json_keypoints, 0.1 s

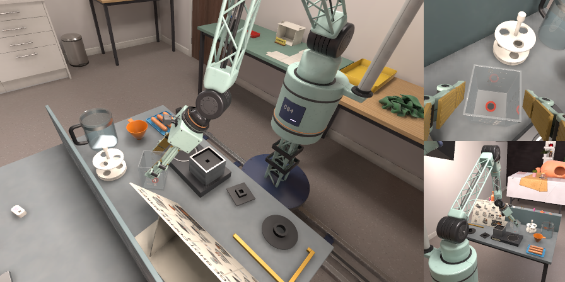R 852 -112 118, 41 -39 -82, -69 -73 0, 105. Camera 1118 428 767, -53 -52 -68, -75 66 7
{"arm": {"points": [802.1, -64.8, 216.3, 894.6, -66.7, 117.7, 808.8, -157.6, 118.1]}}

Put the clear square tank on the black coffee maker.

{"arm": {"points": [807.2, -69.7, 205.0, 900.5, -71.3, 107.0, 815.0, -162.4, 106.8]}}
